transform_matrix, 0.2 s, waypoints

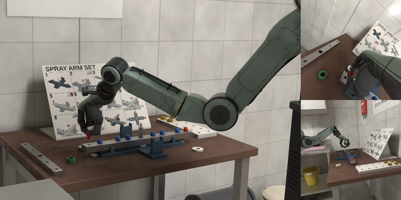R 420 573 74, 0 -1 -100, 91 42 0, 3, tips 23 39 128, 25 70 131, 8 54 76, -13 52 67. Base. Camera -1057 664 487, 96 -19 -19, -19 -98 3
matrix: -0.423 0.906 0.000 0.420 0.906 0.423 -0.006 0.573 -0.005 -0.003 -1.000 0.074; gripper: 0.003; thumb: 0.023 0.039 0.128; index: 0.025 0.070 0.131; middle: 0.008 0.054 0.076; ring: -0.013 0.052 0.067
base: 0.000 0.000 0.000

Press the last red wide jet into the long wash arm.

matrix: -0.416 0.909 0.002 0.420 0.909 0.416 -0.001 0.572 -0.002 0.001 -1.000 0.073; gripper: 0.000; thumb: 0.024 0.048 0.125; index: 0.026 0.061 0.126; middle: 0.008 0.053 0.077
